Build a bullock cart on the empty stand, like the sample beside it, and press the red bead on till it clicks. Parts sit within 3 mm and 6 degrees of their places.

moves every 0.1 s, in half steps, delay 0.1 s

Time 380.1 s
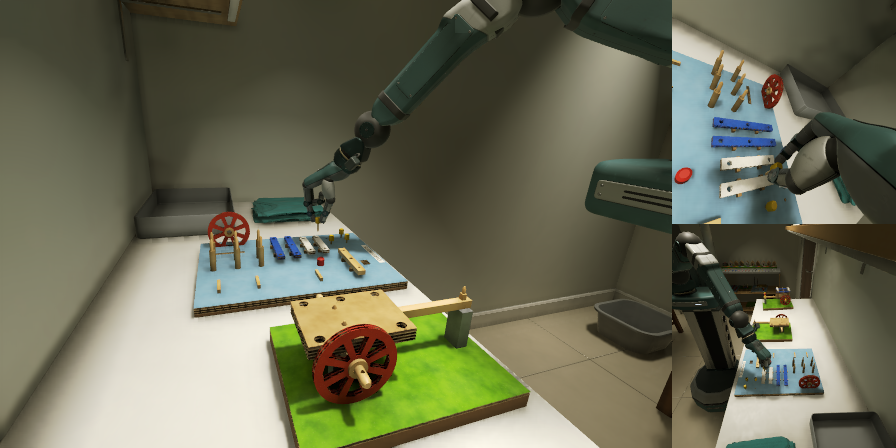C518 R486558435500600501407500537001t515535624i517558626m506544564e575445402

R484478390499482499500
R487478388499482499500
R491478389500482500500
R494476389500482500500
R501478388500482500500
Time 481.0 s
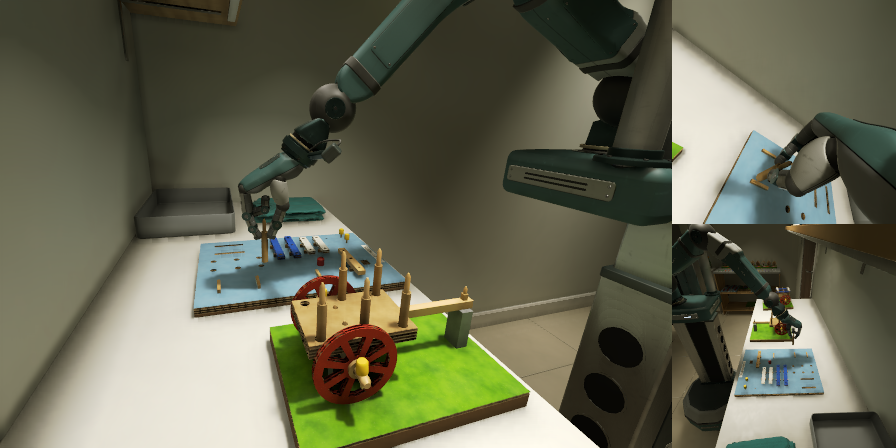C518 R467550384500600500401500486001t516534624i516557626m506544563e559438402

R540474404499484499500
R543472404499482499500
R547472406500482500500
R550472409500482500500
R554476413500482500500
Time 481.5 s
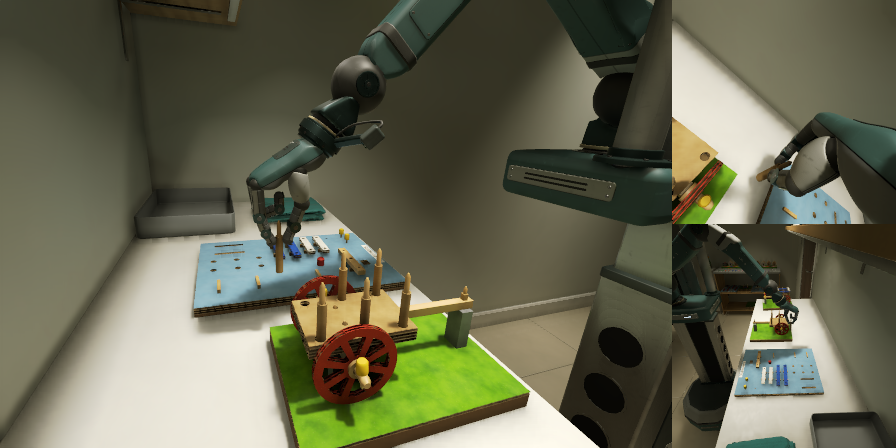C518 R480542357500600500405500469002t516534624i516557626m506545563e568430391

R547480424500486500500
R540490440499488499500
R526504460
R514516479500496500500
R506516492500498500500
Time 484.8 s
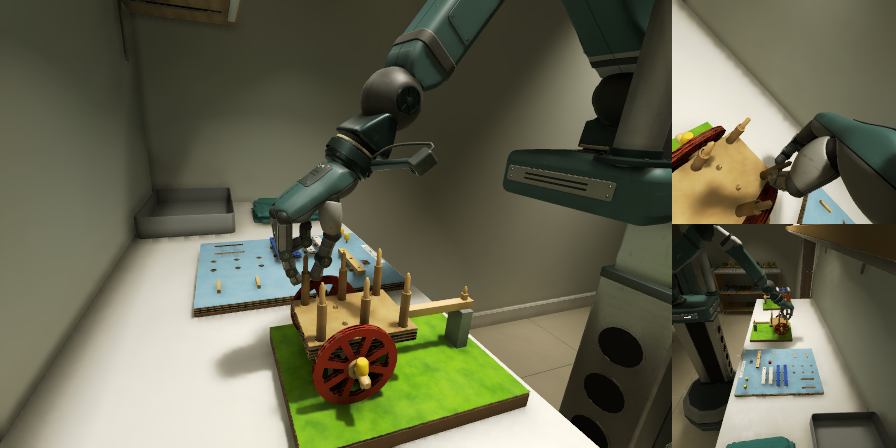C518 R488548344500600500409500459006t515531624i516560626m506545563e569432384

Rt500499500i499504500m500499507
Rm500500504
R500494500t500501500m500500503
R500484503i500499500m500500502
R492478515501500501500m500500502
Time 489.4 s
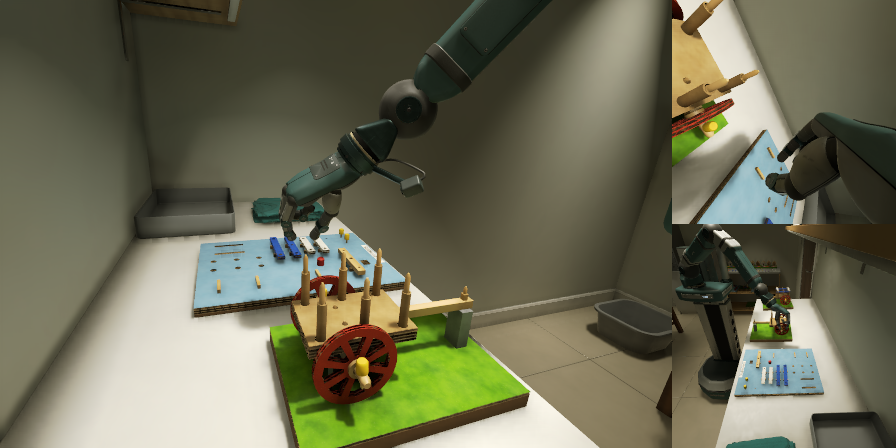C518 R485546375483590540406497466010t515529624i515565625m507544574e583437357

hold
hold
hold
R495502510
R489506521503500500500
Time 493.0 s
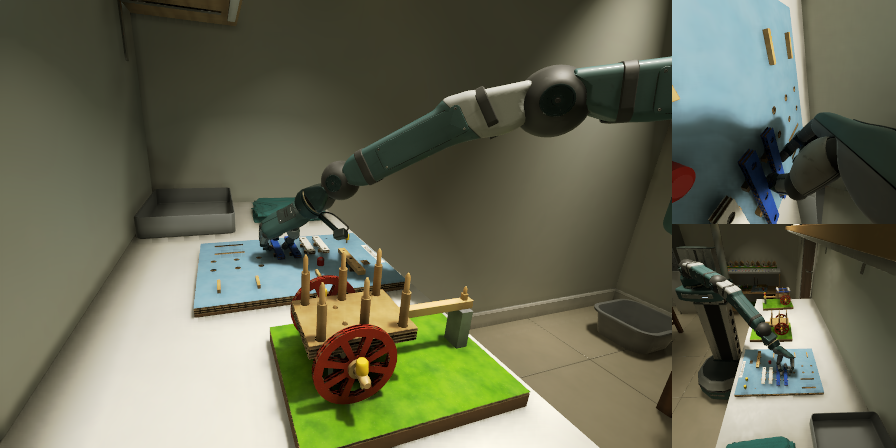C518 R465574431483577562405505468010t515529624i515565625m507544574e574493379

Rt500504500i501495500
hold
Rt500504500i500495500
Rt500504500i500497500
Rt500502500i500496499m500500499
Rt500506498i501492497m500500497
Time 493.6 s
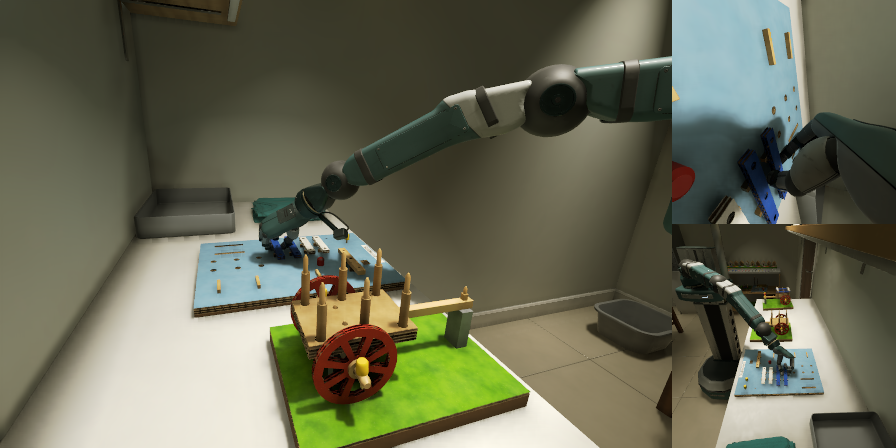C518 R465574431483577562405505468005t515532625i516561626m507544574e574493379

R500498500
R500494500t500509498i501492498m500500497
R501488499t501509498m500500497
R500478497m500500497
R498472486500498500500m500500497
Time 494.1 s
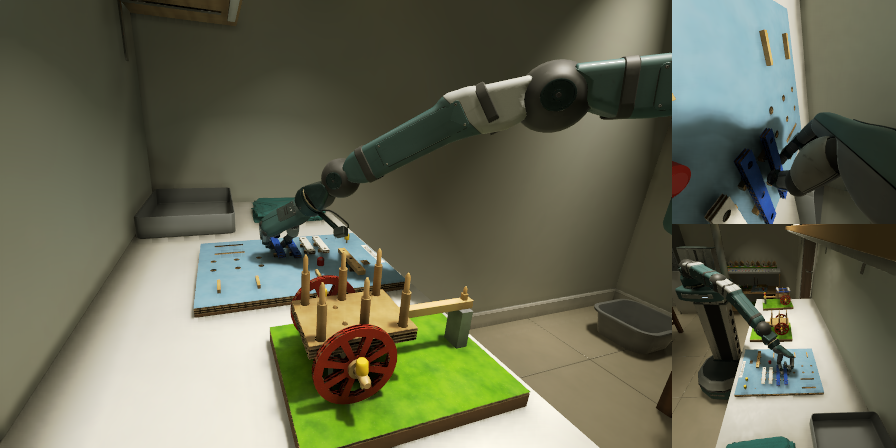C518 R465572430483577562405505468004t515533624i516559626m507544570e573490379

R496468466500496500500
R493468439500492500500m500500497
R493466415500488500500
R493468403499486499500m500500497
R495470399499486499500
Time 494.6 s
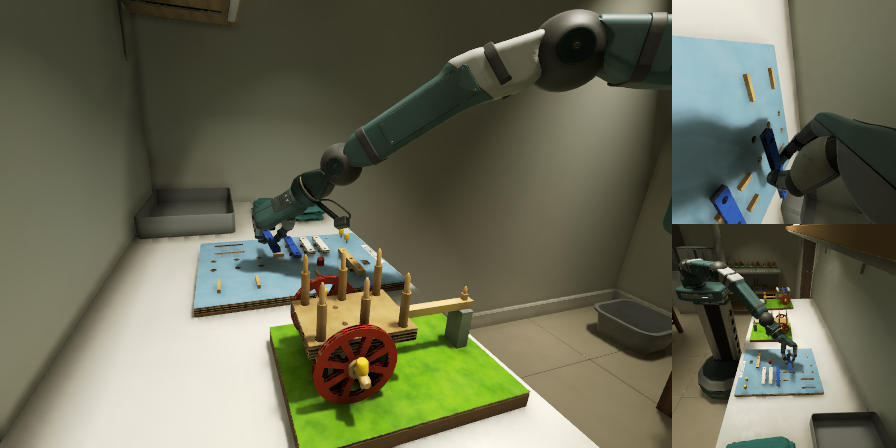C518 R463564416479577561408505461004t515533624i516559626m507544566e572478374

R499470398500486500500m500500497
R502470398500486500500
R502470398499486499500
R505470398499486499500
R509468397500486500500
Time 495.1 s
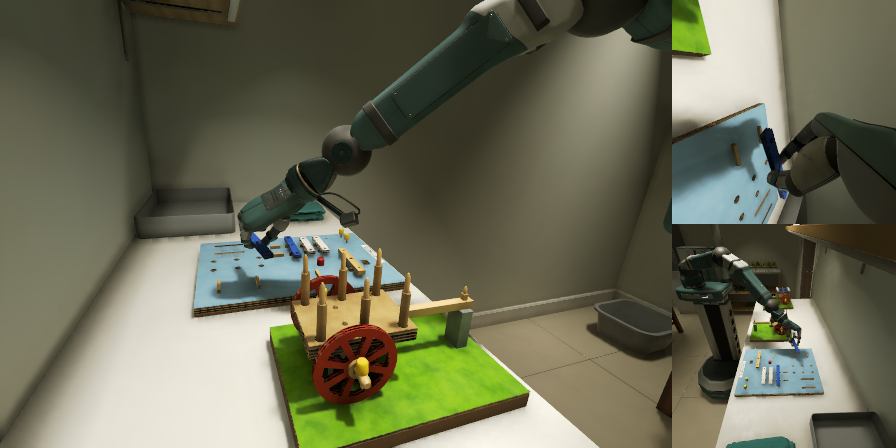C518 R463556387471577557414505449004t515533624i516559626m507544563e572460361

R512468397500486500500
R516468399500486500500
R517468400500486500500
R520468400500486500500
R523468401500486500500
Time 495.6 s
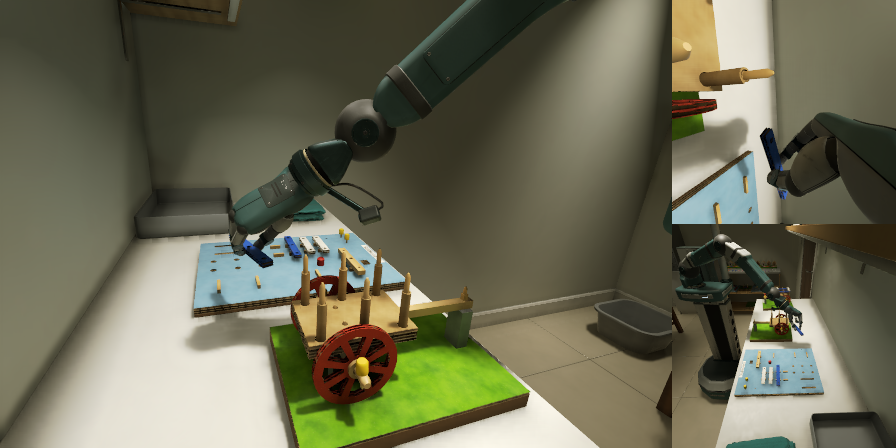C518 R467547361463577552422505438004t515533624i516559626m507544563e576448349

R526468401499484499500
R530468402499484499500
R533468402500484500500
R536468405500484500500
R538468406499484499500
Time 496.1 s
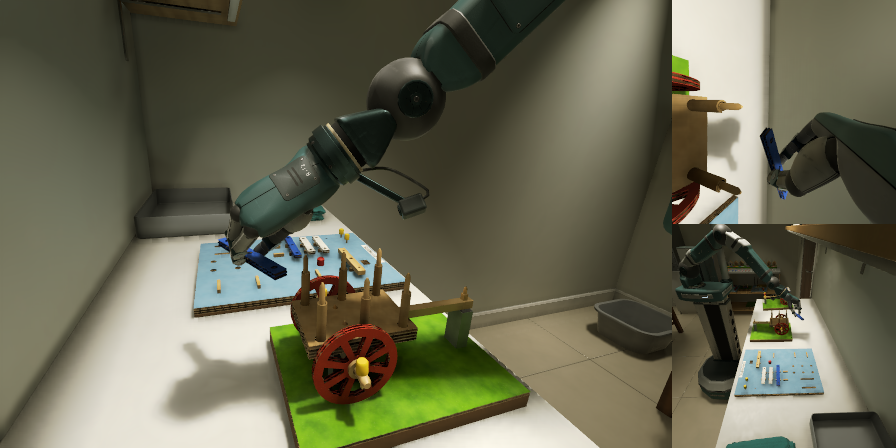C518 R474539335456576547432505427004t515533624i516559626m507544563e582438339

R541468406499484499500
R539472415500486500500
R534478431500488500500
R528490450499492499500
R519502467499494499500
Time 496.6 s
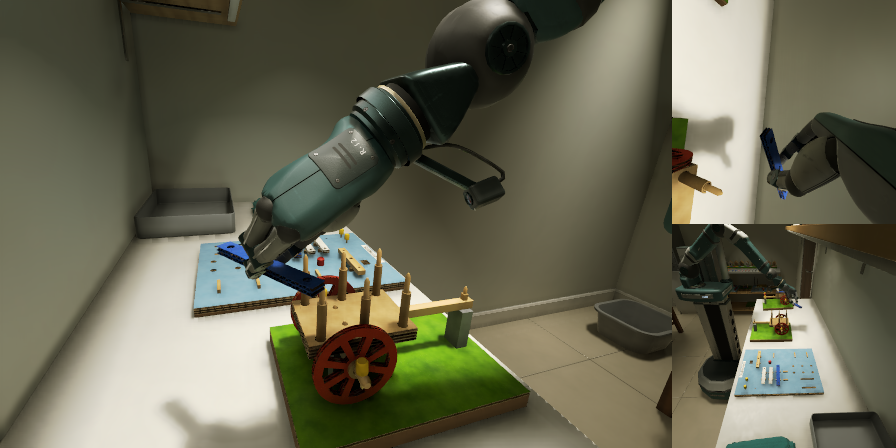C518 R483533316451577541440505420004t515533624i516559626m507544563e588431333

R509504481
hold
hold
hold
B502500500
B506500501
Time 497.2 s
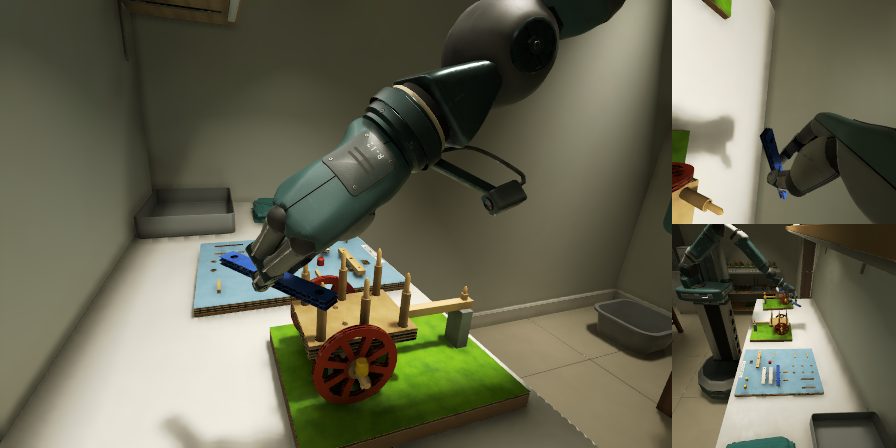C518 R485533313450577540442505419004t515533624i516559626m507544563e589430331

B513500503
B520500504
B528500506
B534500507
B541500508
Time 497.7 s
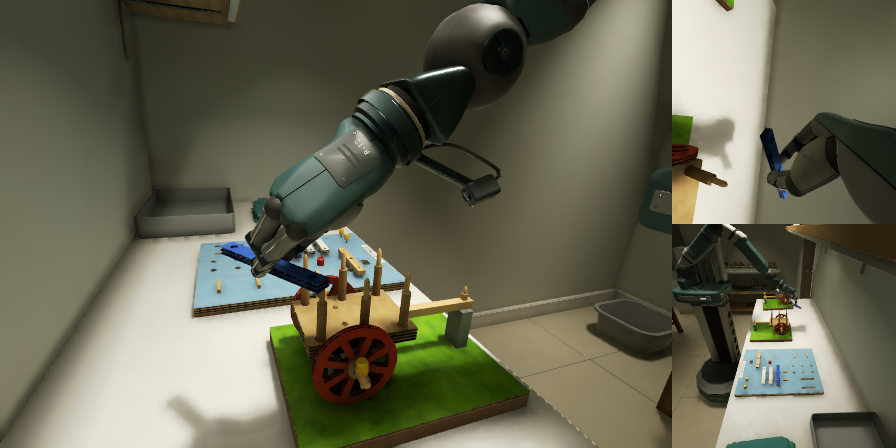C518 R482533321450577540442505418004t515533624i516559626m507544563e587430338

B546500509
B552501511
B557501512
B561501510
B565501510
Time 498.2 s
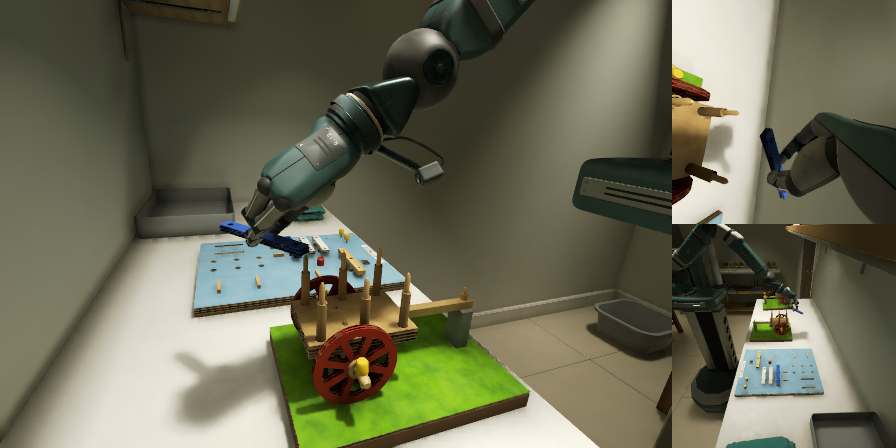C518 R476533340449577538446505416004t515533624i516559626m507544563e580430360

B568501512
B572501512
B573501512
B575501513
B575501514
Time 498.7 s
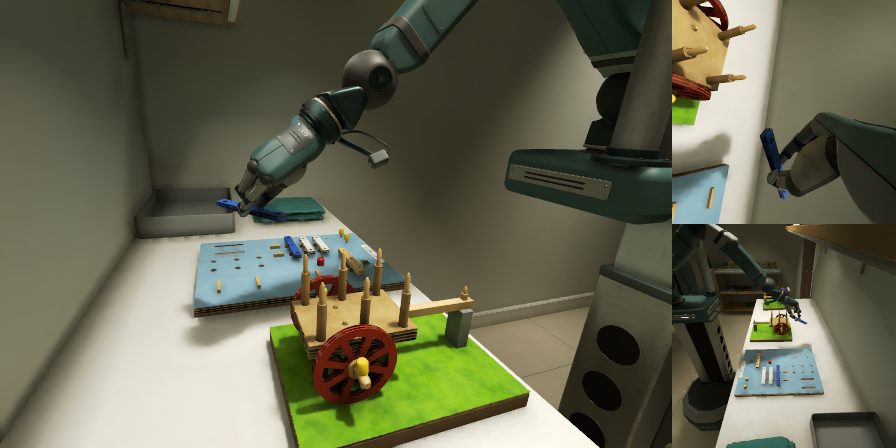C518 R465533370447577535450505414004t515533624i516559626m507544563e567430399

B574501513
B574501513
B573501513
B571501513
B567501512
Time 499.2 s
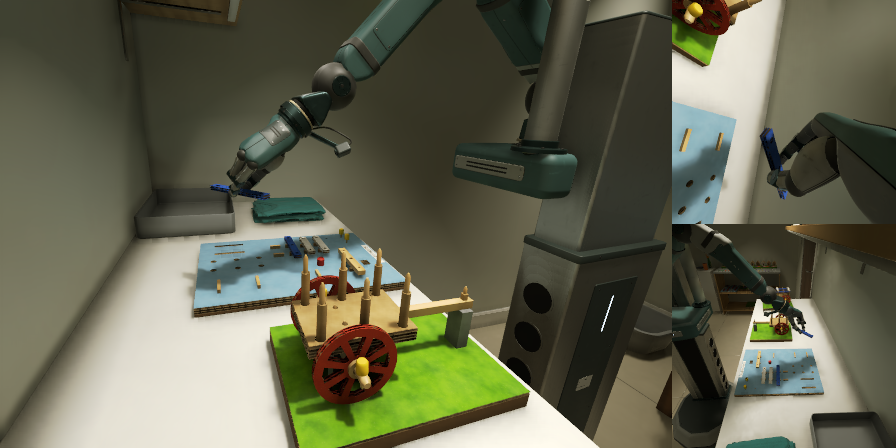C518 R453533399445577532454505411004t515533624i516559626m507544563e554430432

R501500499 B564501511
B560501510
B555500509
B551500508
B545500509
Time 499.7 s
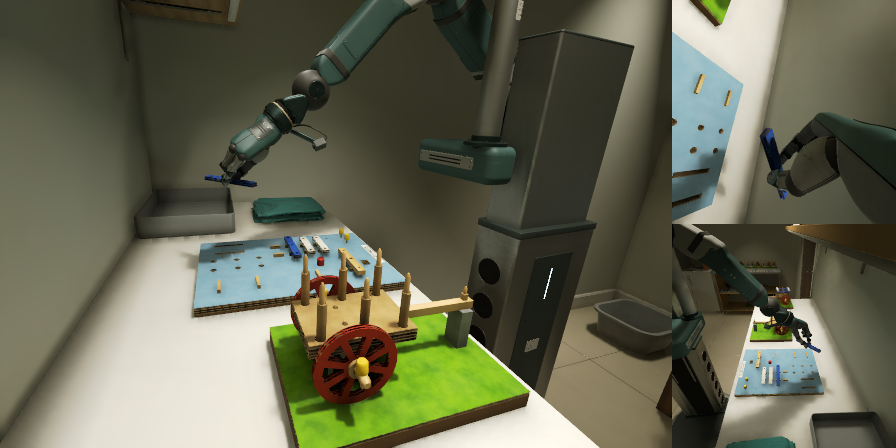C518 R443534421444577531457505410004t515533624i516559626m507544563e542430458

B539500508
B532500506
B526500505
B519500504
B512500502
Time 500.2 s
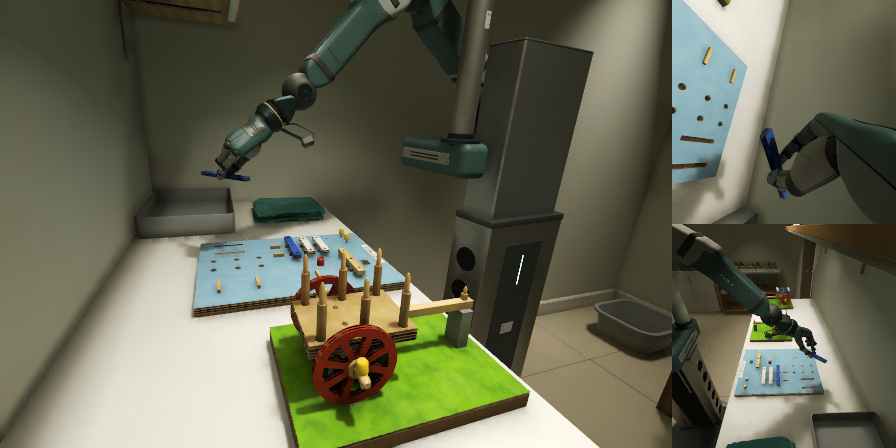C518 R437534432443577529459505409004t515533624i516559626m507544563e535430471

B505500502
B501500508
B502500521
R501500499 B504500538
B505500552
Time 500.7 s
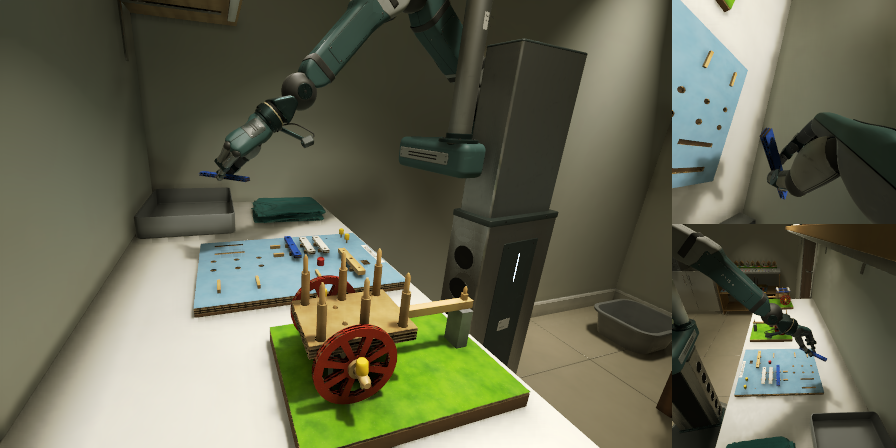C518 R439534424442577526465505407004t515533624i516559626m507544563e535430469

R501500499 B506501562
B507501569
R501500499 B508501573
B508501574
B508501571
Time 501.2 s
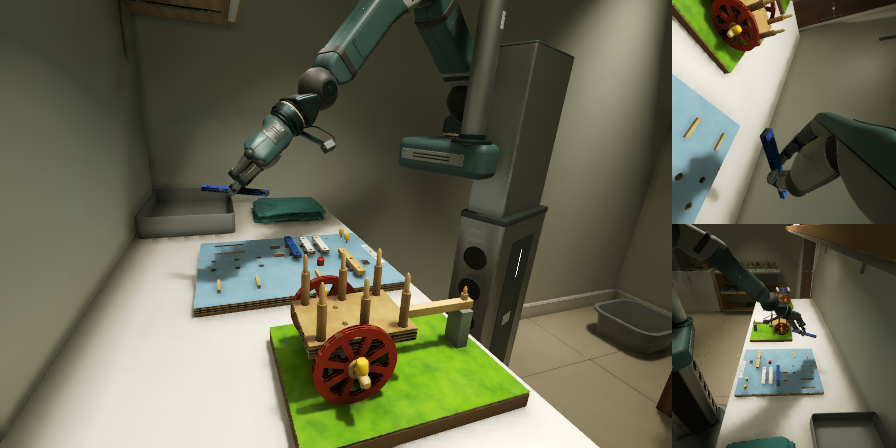C518 R455534393437577512487505401004t515533624i516559626m507544563e538430459

B507501564
B506500554
R499498501 B504500542
B503500528
R499500501 B501500513
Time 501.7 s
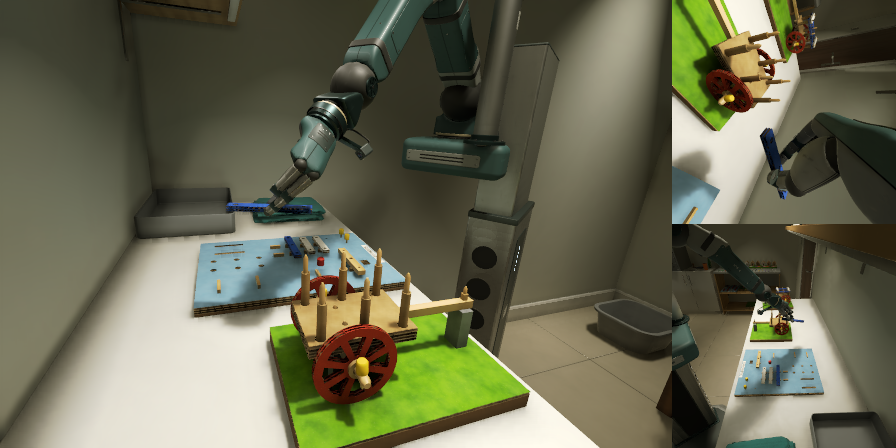C518 R475534368436577499507505400004t515533624i516559626m507544563e544430449

R497500503
hold
hold
hold
R506500492
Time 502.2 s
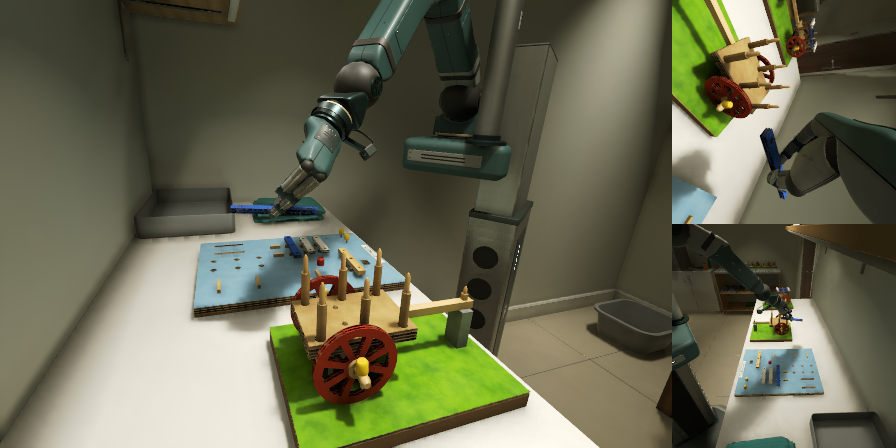C518 R476534367436577499508505400004t515533624i516559626m507544563e544430448

R514500482500498500500
R523498468500494500500
R533498453500492500500
R547498438499488499500
R556498428499486499500
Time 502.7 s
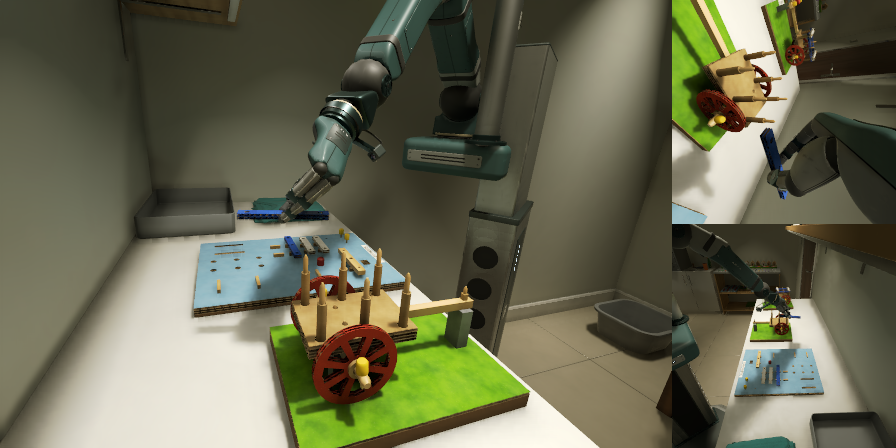C518 R483533357437577495514504401004t515533624i516559626m507544563e547432444

R563498424499486499500
R567498422499486499500
R570498425499486499500
R571498430499486499500
R564504442500488500500
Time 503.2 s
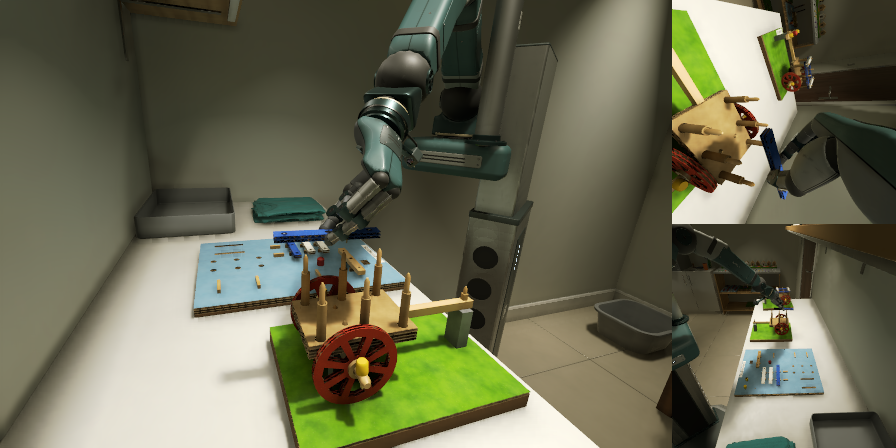C518 R498533339439578487525504403004t515533624i516559626m507544563e551437438

R550508454499490501500
R532516473
R518518487499498499500
R509516495
R504508499
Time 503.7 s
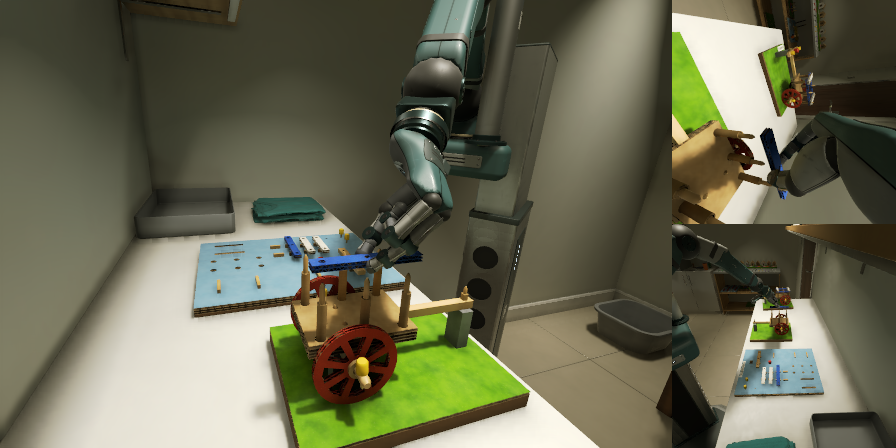C518 R507537330440578483531503405004t515533624i516559626m507544563e555442432

R501504501
hold
R500500500
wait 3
R500502503500498503500
R501506504
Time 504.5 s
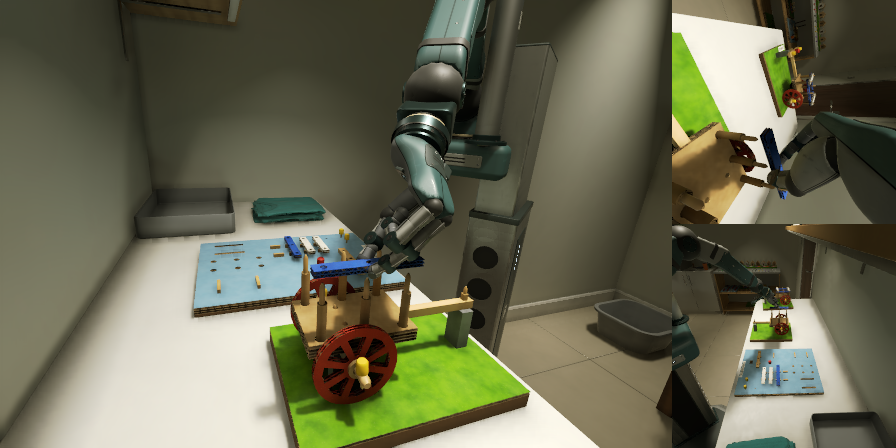C518 R507537330440578483531503405004t515533624i516559626m507544563e555442432

R501508504
R500512503
R500514500
R500514500
hold
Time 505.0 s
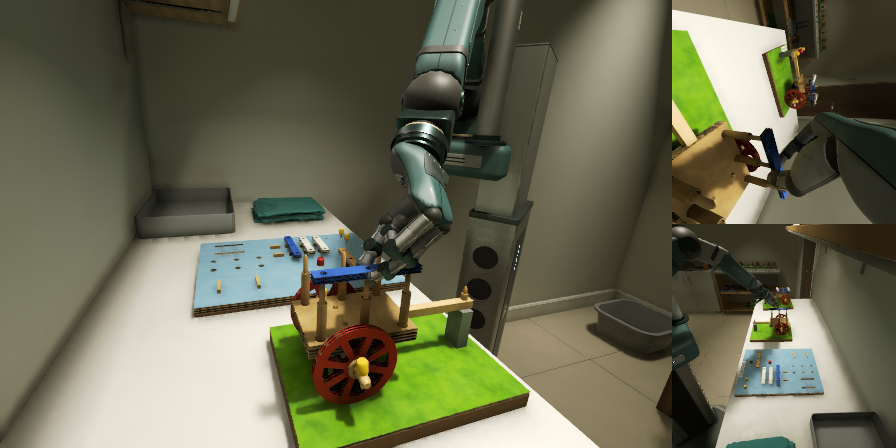C518 R507540331439577483531503405004t515533624i516559626m507544563e555443431

hold
hold
R500500500
R500502500
R500508500
R500516500
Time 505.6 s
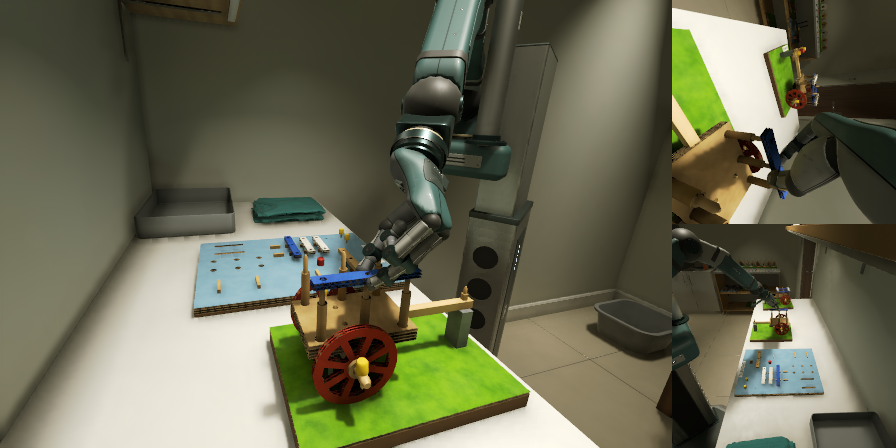C518 R507541331439577483531503405004t515533624i516559626m507544563e554444431

R500520500
R500518500
R500512500
R500506500
hold
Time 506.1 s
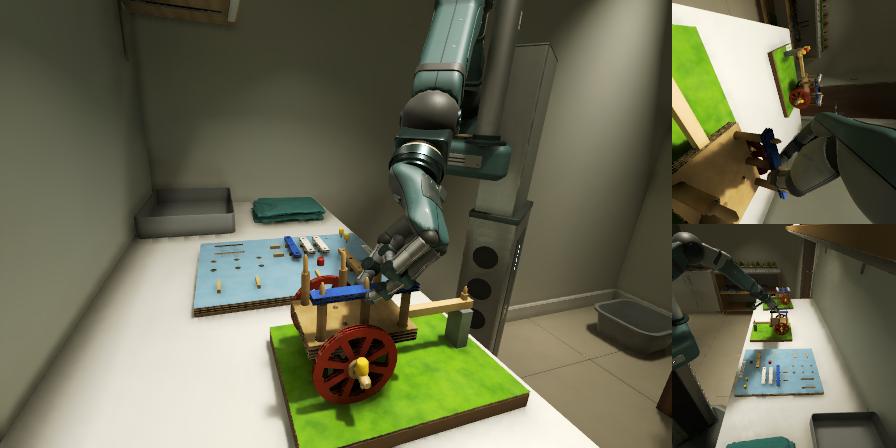C518 R507545331439577483531503405004t515533624i516559626m507544563e554446430

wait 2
Rt501504499i501496499
Rt499500500i500499500
Rt500498500i500502500
Rt500496500i499504500
Rt500496500i499504500
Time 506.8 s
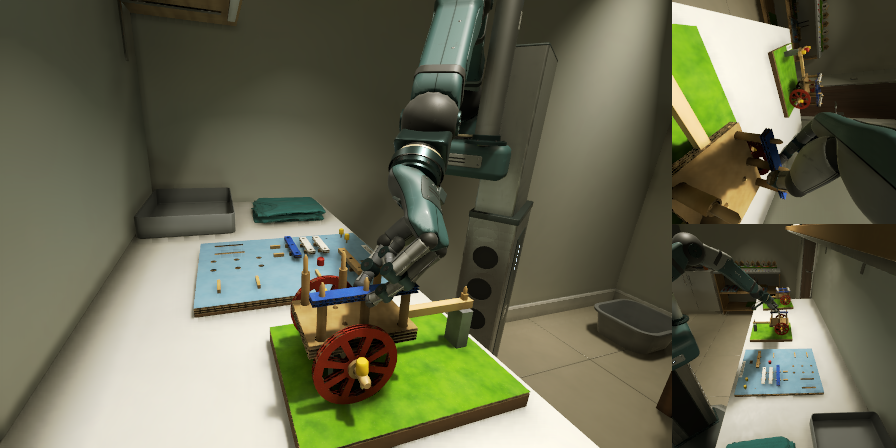C518 R507545331439577483531503405007t515531625i516561626m507544563e554446430

Rt500498500i499504500m500500501
Rm500500504
hold
Ri500500499m499499507
Rm499500505
